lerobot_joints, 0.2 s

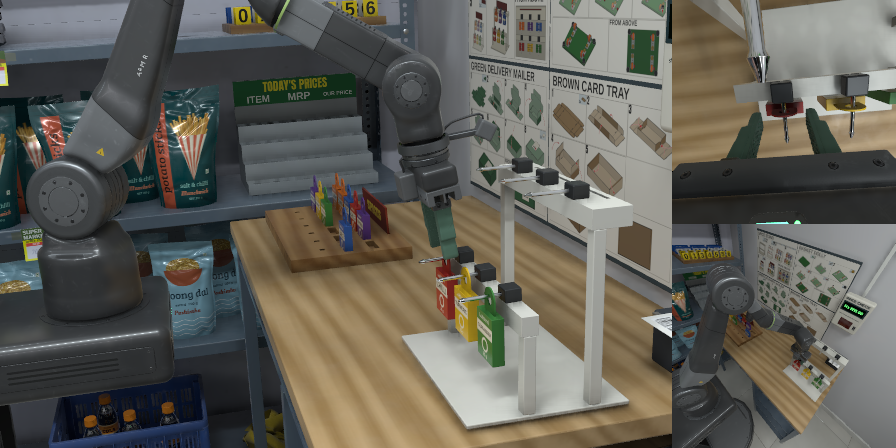R joints 17 37 85 4 49 -17, 555 -204 164, 17 0 -99, -2 -100 -1, 48. Torso joints 525. Base. Camera 200 -1248 504, 19 95 -27, 98 -21 -6
{"j1.pos": 16.5, "j2.pos": 36.7, "j3.pos": 84.8, "j4.pos": 3.8, "j5.pos": 49.3, "j6.pos": -17.5, "grip.pos": 43, "t1.pos": 524.8, "forward.pos": 0.0, "left.pos": 0.0, "turn_left.pos": 0.0}

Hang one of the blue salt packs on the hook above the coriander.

{"j1.pos": 14.6, "j2.pos": 34.3, "j3.pos": 85.6, "j4.pos": 3.3, "j5.pos": 50.9, "j6.pos": -15.1, "grip.pos": 43, "t1.pos": 524.8, "forward.pos": 0.0, "left.pos": 0.0, "turn_left.pos": 0.0}
